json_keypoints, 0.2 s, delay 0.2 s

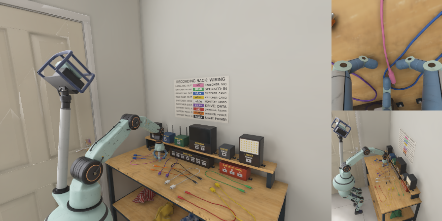R 599 109 1, 0 0 -100, 77 64 0, 42, tips 0 -29 133, 25 15 132, -25 15 133. Base. Camera -336 -857 628, 72 67 -15, 68 -73 -5
{"arm": {"points": [598.7, 109.5, 120.8, 575.3, 89.7, 0.7, 622.9, 129.2, 0.8], "thumb": [0.0, -29.3, 132.6], "index": [24.9, 14.5, 131.9], "middle": [-24.8, 14.6, 132.5]}, "base": [0.0, 0.0, 0.000]}

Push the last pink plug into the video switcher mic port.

{"arm": {"points": [597.0, 110.1, 142.5, 575.3, 90.4, 21.9, 624.2, 130.3, 23.1], "thumb": [0.0, -29.9, 132.0], "index": [25.3, 14.7, 132.1], "middle": [-26.1, 15.4, 133.2]}, "base": [0.1, 0.0, 0.000]}
